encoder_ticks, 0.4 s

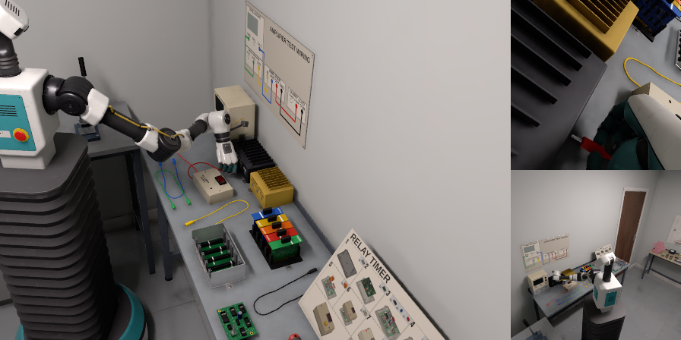R joints 10 48 65 29 -103 136, 280 -648 22, 16 7 -99, -89 -41 -17, 1, tips 17 35 106, 19 56 108, 7 45 63, -10 42 56, -22 41 51. Torso joints 451. Base. Camera -1359 -787 1207, 81 2 -58, 4 -100 3
2162,2598,2787,2378,879,3592,1,17,35,106,19,56,108,7,45,63,-10,42,56,-22,41,51,451,0,0,2048

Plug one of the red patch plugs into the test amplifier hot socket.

2174,2593,2772,2356,891,3615,0,18,41,103,20,50,104,7,45,63,-11,41,57,-21,41,52,451,0,0,2048
